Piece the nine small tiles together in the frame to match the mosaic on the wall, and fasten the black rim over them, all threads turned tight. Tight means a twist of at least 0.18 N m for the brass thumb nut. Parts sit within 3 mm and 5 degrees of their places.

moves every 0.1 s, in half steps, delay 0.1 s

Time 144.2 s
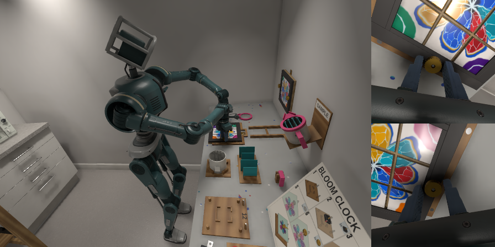C531 R534681482500600500548500412033e490619421 L542680528499600500403499477033e499601584

R500500500499396498500 L500500500500398500500
R500498500499398498500 L500502500500398500500
R499498503500398500500 L501500502500398500500
R500500500500400500500 L500500500500398500500
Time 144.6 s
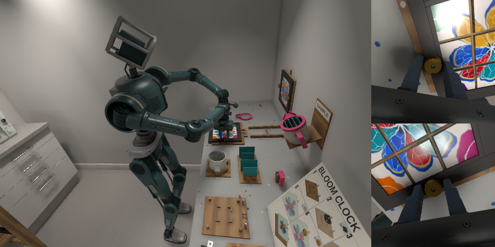C531 R534681482500600500596500471033e492615420 L542680528499600500447500415033e499602585

R500500500500398500500e502494499 L500500500500398500500e498502501
R500498500500398500500 L500500500500398500500
R500500500500400500500 L500500500500400500500
R500500500499398498500 L498500501500398500500
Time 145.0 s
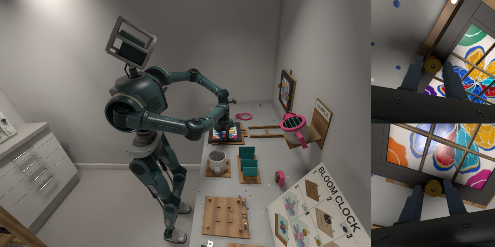C531 R534681482500600500589500546033e493613420 L542680528500600500521500402033e498603585

R500500500499400498500 L500500500500400500500
R500500500500416500500 L500500500500414500500
R501500502500434500500 L500500500501434502500
R500500500500462500500 L500500500500464500500
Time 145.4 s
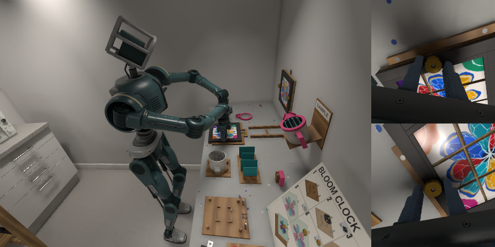C531 R534681482500600500535500594033e494610420 L542680528500600500581500442033e497605585

L499500498500488500500
R500500500 L500500500e504494499
R500500500500500500487 L500500500500500500488
hold
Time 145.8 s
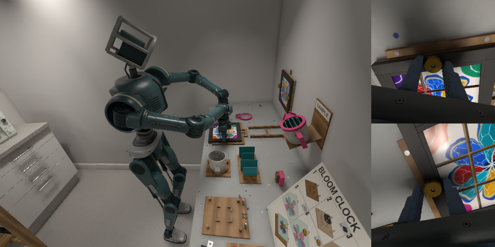C531 R534681482500600500530500595032e494610420 L542680528500600500584500446030e498605585

L500500500
hold
R500500500500506500490 L500500500500506500490
R500500500500526500490 L500500500500526500490
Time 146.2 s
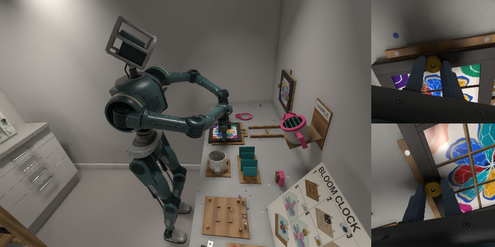C531 R534681482500600500531500595024e494610420 L542680528500600500583500445025e498605585

R500500500500550500490 L500500500500550500490
R500500500500576500500 L500500500500576500500
R500500500501592502500 L500500500500592500500
R500500500501598502500 L500500500500598500500
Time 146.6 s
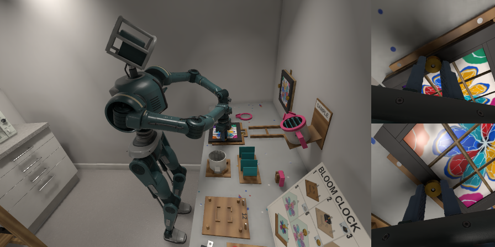C531 R534681482500600500575500567024e494611420 L542680528499600500545500410025e498604585

R500500500500600500500e494518500 L500500500500600500500
R500500500500600500500 L500500500500600500500e506488498
R500500500501600502500 L500500500500600500500
R500500500501598502500 L500500500500598500500
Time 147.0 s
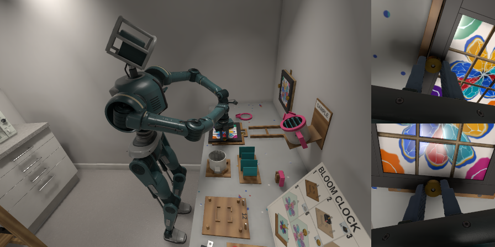C531 R534681482500600500600500497024e492615420 L542680528499600500471500404025e499602585

R500500500500598500500 L500500500499598498500
R500500500500600500500 L500500500499600498500
R500500500501600502500 L500500500500600500500
R500500500501600502500 L500500500500600500500
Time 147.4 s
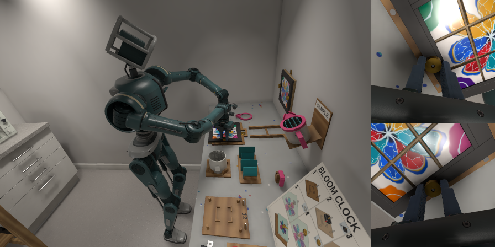C531 R534681482500600500571500430024e491617420 L542681528500600500414500450025e499601585

R500500500501600502500 L500500500500602500500e506490498
R500500500501600502500 L500500500500600500500
R500500500501600502500 L500500500500600500500
R500500500501600502500e490518506 L500500500500600500500
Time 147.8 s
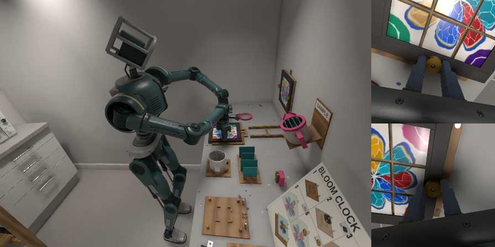C531 R534681482500600500503500400024e490620421 L542681528499600500403499524025e500600585

R500500500500600500500 L500500500500598500500
R500500500500600500500 L500500500500600500500
R500500500500596500500 L500500500500598500500
R498502501501584502500 L500500500500586500500
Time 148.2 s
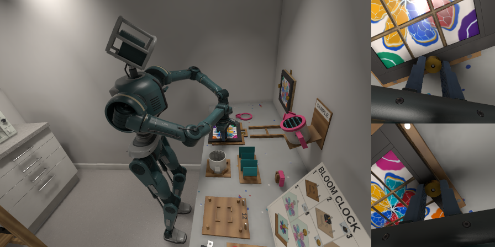C531 R534681482500600500441500419023e488623422 L542681528499600500437500578025e500599584

R498502501503564501500 L500500500500564500500
R500502500500538500500 L500500500500536500490
L499500498500512500490
L499500498500504500490
